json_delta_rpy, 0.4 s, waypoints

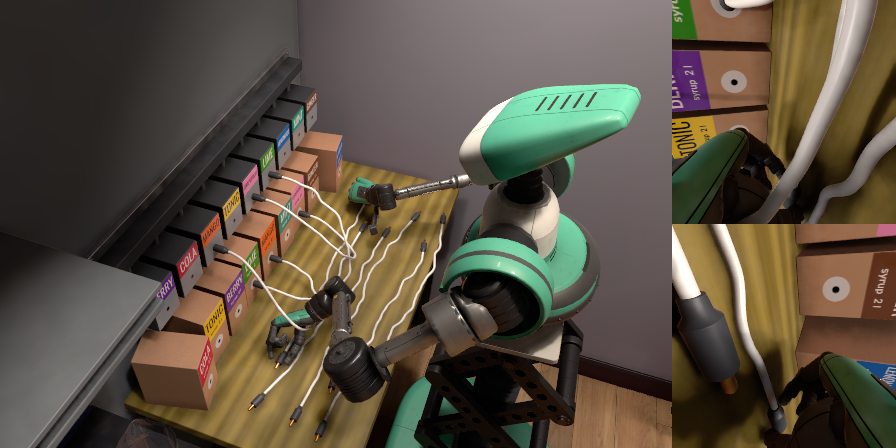R 490 -430 12, -1 -74 -67, 100 -1 -1, 15, tips 15 26 124, 15 68 125, 6 43 74, -10 41 66, -21 39 60. L 489 217 13, 1 74 -67, -100 1 0, 15, tips 15 -26 125, 15 -68 125, 6 -44 74, -10 -40 66, -21 -39 60. Base. Camera 45 981 1264, 27 -68 -68, -93 -36 0

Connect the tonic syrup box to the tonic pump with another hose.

{"right": {"position": {"x": -1.2, "y": 1.3, "z": -1.3}, "grip": 0.05, "thumb": {"thumb_x": -0.3, "thumb_y": 7.1, "thumb_z": 0.1}, "index": {"index_x": -0.1, "index_y": -5.9, "index_z": 0.1}, "middle": {"middle_x": -0.1, "middle_y": 0.2, "middle_z": -0.6}, "ring": {"ring_x": 0.0, "ring_y": 0.0, "ring_z": -0.2}, "little": {"little_x": 0.7, "little_y": 0.2, "little_z": -0.6}}, "left": {"position": {"x": -4.6, "y": -0.7, "z": -3.0}, "rotation": {"roll": 0.0, "pitch": 0.0, "yaw": -0.8}, "grip": 0.04, "thumb": {"thumb_x": 0.1, "thumb_y": -8.0, "thumb_z": 0.1}, "index": {"index_x": 0.9, "index_y": 6.9, "index_z": 0.2}, "middle": {"middle_x": -0.1, "middle_y": 0.0, "middle_z": -0.3}, "little": {"little_x": -0.2, "little_y": -0.8, "little_z": -0.3}}}
